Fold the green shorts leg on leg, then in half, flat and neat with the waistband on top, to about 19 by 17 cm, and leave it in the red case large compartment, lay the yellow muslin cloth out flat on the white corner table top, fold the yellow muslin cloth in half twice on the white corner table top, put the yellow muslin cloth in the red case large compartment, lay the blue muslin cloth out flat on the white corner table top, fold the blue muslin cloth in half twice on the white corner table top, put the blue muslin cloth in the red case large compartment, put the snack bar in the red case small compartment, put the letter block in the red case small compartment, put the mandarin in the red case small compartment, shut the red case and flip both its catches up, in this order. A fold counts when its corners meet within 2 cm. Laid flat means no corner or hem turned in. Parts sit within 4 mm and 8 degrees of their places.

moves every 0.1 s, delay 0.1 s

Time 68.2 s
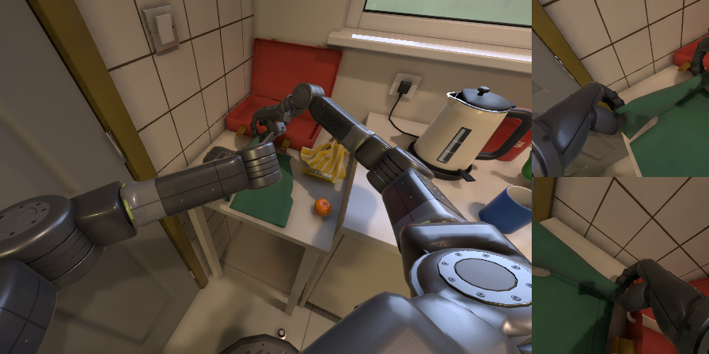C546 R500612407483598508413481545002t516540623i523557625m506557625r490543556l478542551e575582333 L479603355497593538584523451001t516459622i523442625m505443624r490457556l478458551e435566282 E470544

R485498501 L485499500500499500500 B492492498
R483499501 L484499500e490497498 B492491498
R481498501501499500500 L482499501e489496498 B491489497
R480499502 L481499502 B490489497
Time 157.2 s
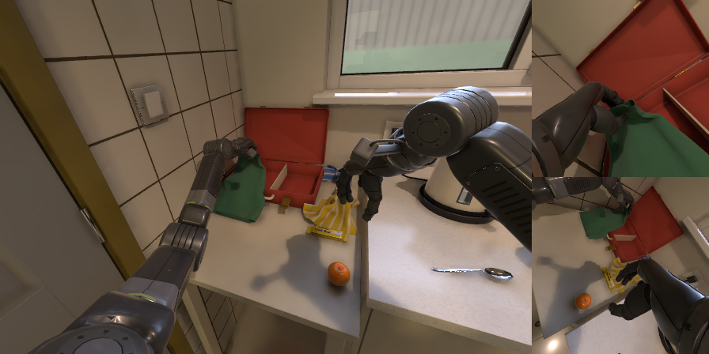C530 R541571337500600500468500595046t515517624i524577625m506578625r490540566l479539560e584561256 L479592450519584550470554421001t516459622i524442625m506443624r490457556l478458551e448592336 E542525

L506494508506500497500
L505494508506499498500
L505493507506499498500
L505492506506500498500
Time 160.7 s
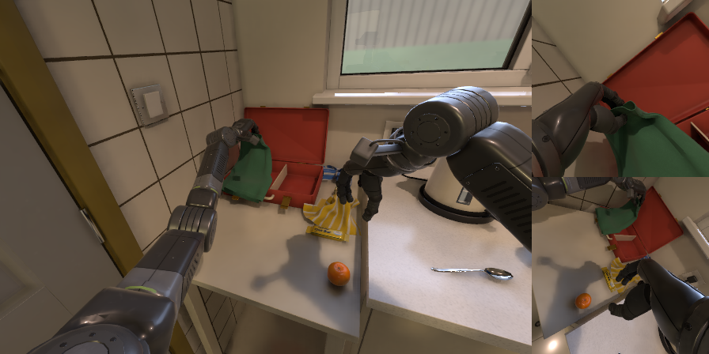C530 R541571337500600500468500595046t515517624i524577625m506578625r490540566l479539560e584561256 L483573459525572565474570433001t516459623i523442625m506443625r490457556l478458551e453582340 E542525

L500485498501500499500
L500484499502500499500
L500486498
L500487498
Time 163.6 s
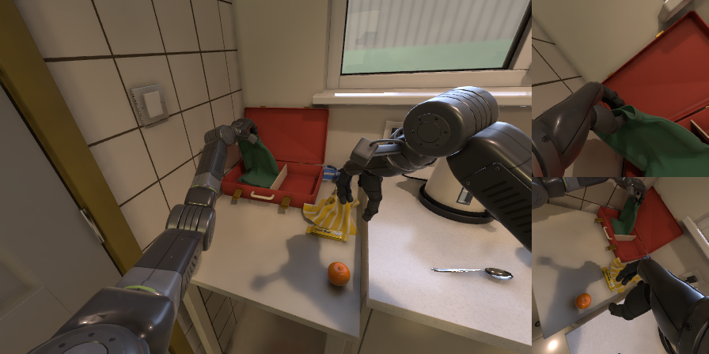C530 R541571337500600500468500595046t515517624i524577625m506578625r490540566l479539560e584561256 L481576459524574563473567431001t516459623i523442625m506443625r490457556l478458551e452582340 E542525

L498512496498500501500
L498511496497500501500
L498512496497499501500
L498511496497499501500
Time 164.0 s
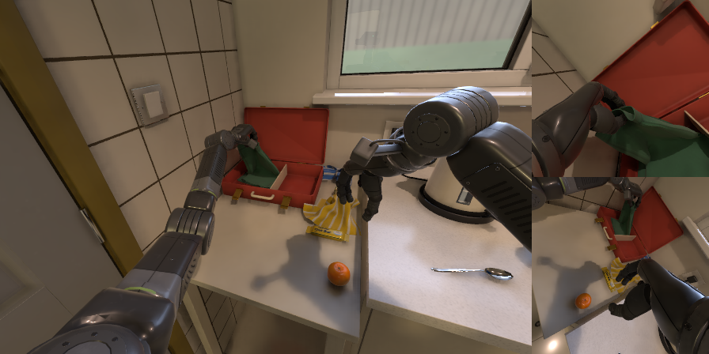C530 R541571337500600500468500595046t515517624i524577625m506578625r490540566l479539560e584561256 L480581458523577560473564428001t516459623i523442625m506443625r490457556l478458551e451584339 E542525

L498511495497500501500
L498512495497500501500
L497512495497499501500
L497512495497499501500
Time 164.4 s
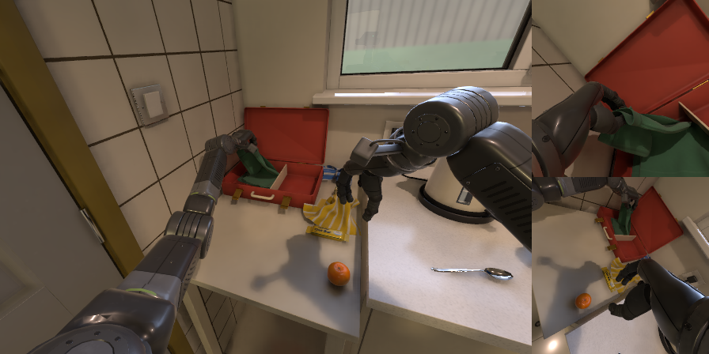C530 R541571337500600500468500595046t515517624i524577625m506578625r490540566l479539560e584561256 L479587457521579557473561425001t516459623i523442625m506443625r490457556l478458551e451587338 E542525

L497511495497499501500
L497511495497499501500
L497511495498499501500
L497512495498499501500
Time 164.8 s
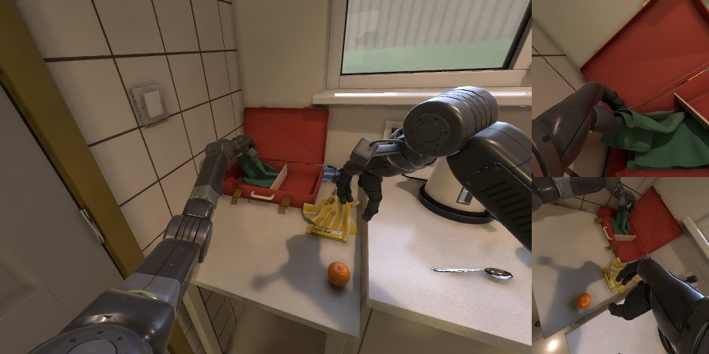C530 R541571337500600500468500595046t515517624i524577625m506578625r490540566l479539560e584561256 L478593455520582554473557423001t516459623i523442625m506443625r490457556l478458551e450589337 E542525

L497512495497499501500
L498511495497499501500
L498512494497499501500
L498512495497499501500
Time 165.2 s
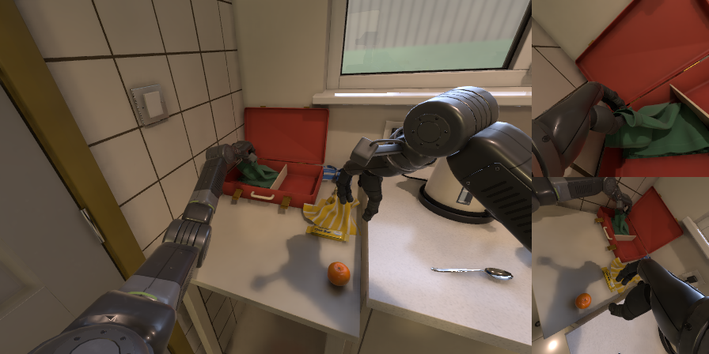C530 R541571337500600500468500595046t515517624i524577625m506578625r490540566l479539560e584561256 L477598454518584551473554420001t516459623i523442625m506443625r490457556l478458551e449591336 E542525

L497511495497499501500
L498512496497500501500
L498512497497500501500
L499512498498499501500
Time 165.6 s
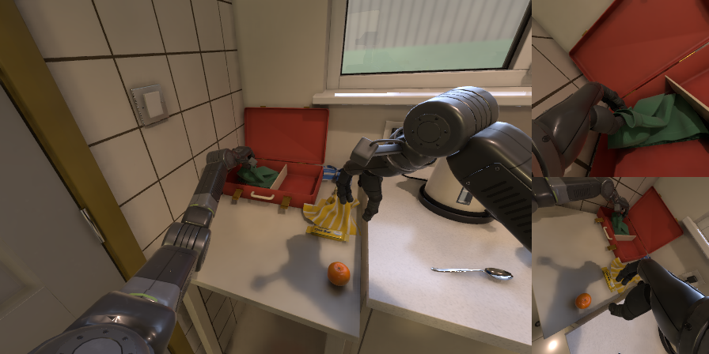C530 R541571337500600500468500595046t515517624i524577625m506578625r490540566l479539560e584561256 L476604453516587547473550418001t516459623i523442625m506443625r490457556l478458551e448592336 E542525

L499511498498499501500
L500511497497499501500
L500510498497499501500
L500508498
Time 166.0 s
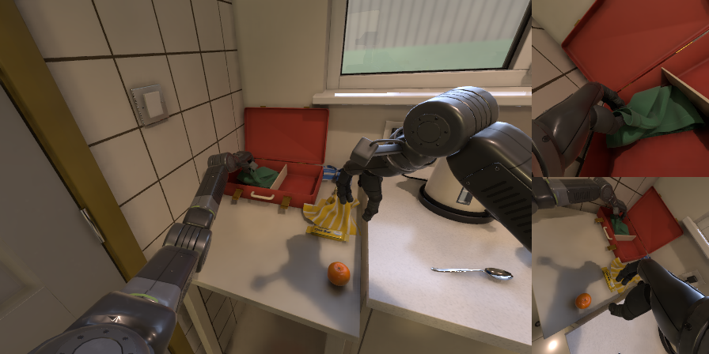C530 R541571337500600500468500595046t515517624i524577625m506578625r490540566l479539560e584561256 L475609453515589544474546415001t516459623i523442625m506443624r490457556l478458551e449593336 E542525

L500506498
hold
hold
hold
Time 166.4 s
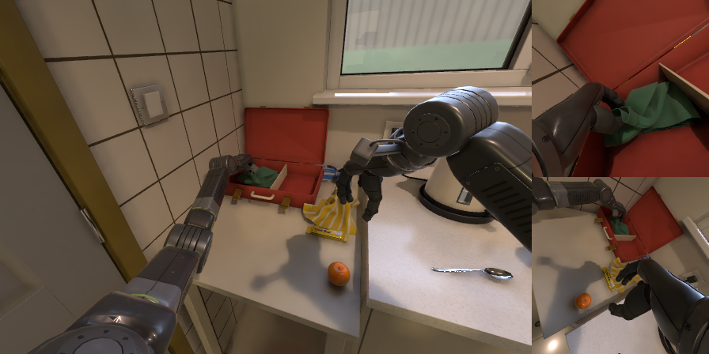C530 R541571337500600500468500595046t515517624i524577625m506578625r490540566l479539560e584561256 L475611453514589544474546415001t516459623i523442625m506443624r490457556l478458551e449593335 E542525

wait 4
L500499499499500501500
L499501498
L499502498
L500503498
L500503498499499500500
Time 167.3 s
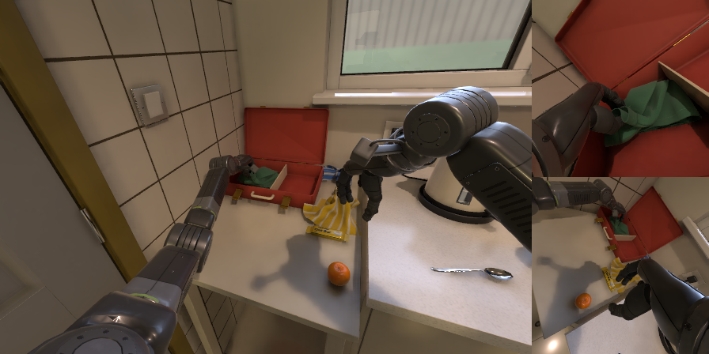C530 R541571337500600500468500595046t515517624i524577625m506578625r490540566l479539560e584561256 L475613453513589543474545415001t516459623i523442625m506443624r490457556l478458551e449593336 E542525

L500503497
L500503497
L500503498
L500504498499500501500
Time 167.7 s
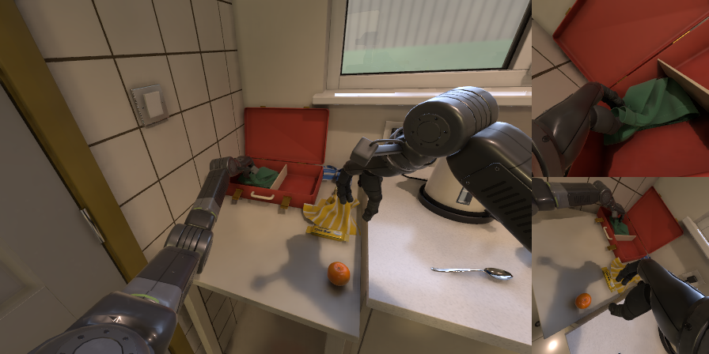C530 R541571337500600500468500595046t515517624i524577625m506578625r490540566l479539560e584561256 L475614452513590542474544414001t516459623i523442625m506443624r490457556l478458551e449594335 E542525

L500505498
L500505498
L500497499500500500500
hold
